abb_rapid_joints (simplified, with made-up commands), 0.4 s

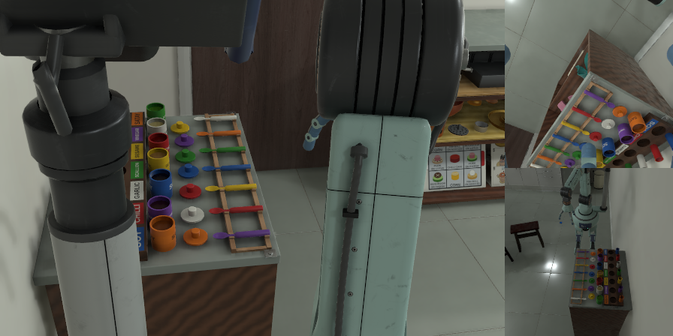R joints 22 -2 102 4 71 -113, 364 -137 285, 0 0 -100, 0 100 0, 142, tips 0 -82 147, 71 41 147, -71 41 147. Torso joints 224. Base. Camera -309 173 776, 80 -19 -57, -20 -98 4
MoveAbsJ [21.7,-2.3,102.1,3.8,71.0,-112.6], v10, fine, tool0;
g_MoveTo 142.1;
Set_thumb [0.0,-81.8,146.7];
Set_index [70.7,40.7,146.7];
Set_middle [-70.7,40.7,146.7];
Set_torso [223.7];
Set_base [0.0,0.0,0.0];

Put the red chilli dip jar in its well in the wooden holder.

Set_base [12.6,-31.3,3.3];
